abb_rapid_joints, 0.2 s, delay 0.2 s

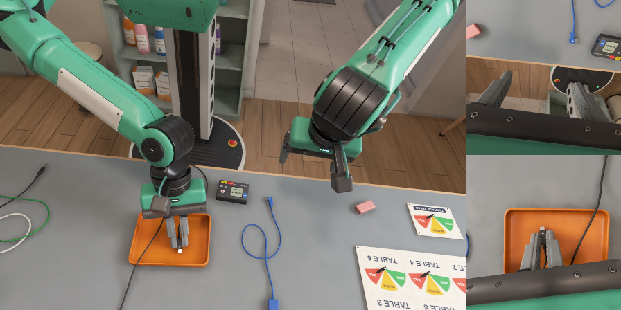R joints 85 -10 -105 58 -108 60 -124, 700 194 23, 40 14 -91, 34 -94 0, 10. L joints 109 60 -117 94 107 -94 30, 543 419 135, -29 0 -96, 0 -100 0, 90. Torso joints 582. Camera 929 300 569, -65 -5 -76, -16 98 7
T_ROB_R: MoveAbsJ [85.3,-9.8,-104.8,57.8,-107.9,60.0,-123.8], vmax, fine, tool0;
T_ROB_R: g_MoveTo 9.9;
T_ROB_L: MoveAbsJ [109.0,59.8,-116.8,94.0,107.3,-93.8,30.5], vmax, fine, tool0;
T_ROB_L: g_MoveTo 89.7;
Set_torso [582.1];

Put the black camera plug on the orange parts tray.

T_ROB_R: MoveAbsJ [85.2,-9.9,-104.8,57.6,-107.8,60.0,-124.0], vmax, fine, tool0;
T_ROB_R: g_MoveTo 21.4;
